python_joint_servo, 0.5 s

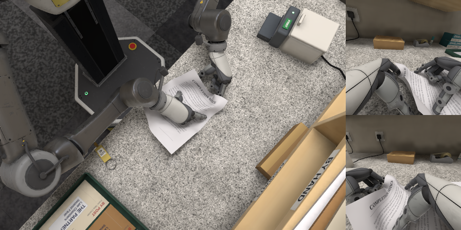R joints 50 42 -102 113 -12 -56 145, 500 -1 17, 5 56 -83, 99 -12 -2, 71, tips 9 -9 133, 16 111 134, 6 47 80, -11 44 71. L joints 23 48 -70 112 -2 -33 110, 507 64 17, -3 -66 -75, -100 1 3, 71, tips 9 9 133, 16 -110 135, 7 -47 80, -11 -43 72. Torso joints 851. Camera 623 -233 953, -15 17 -97, 75 66 -1
right.servo_j([0.867, 0.724, -1.774, 1.978, -0.213, -0.984, 2.523])
right.gripper.move(0.071)
right.move_thumb(0.009, -0.009, 0.133)
right.move_index(0.016, 0.111, 0.134)
right.move_middle(0.006, 0.047, 0.080)
right.move_ring(-0.011, 0.044, 0.071)
left.servo_j([0.404, 0.830, -1.216, 1.962, -0.038, -0.575, 1.915])
left.gripper.move(0.071)
left.move_thumb(0.009, 0.009, 0.133)
left.move_index(0.016, -0.110, 0.135)
left.move_middle(0.007, -0.047, 0.080)
left.move_ring(-0.011, -0.043, 0.072)
torso.move(0.851)

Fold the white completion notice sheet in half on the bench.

right.move_thumb(0.009, -0.009, 0.134)
right.move_middle(0.007, 0.047, 0.080)
left.servo_j([0.421, 0.772, -1.233, 1.956, -0.054, -0.629, 1.922])
left.move_thumb(0.009, 0.009, 0.134)
left.move_middle(0.006, -0.047, 0.080)
left.move_ring(-0.011, -0.043, 0.071)
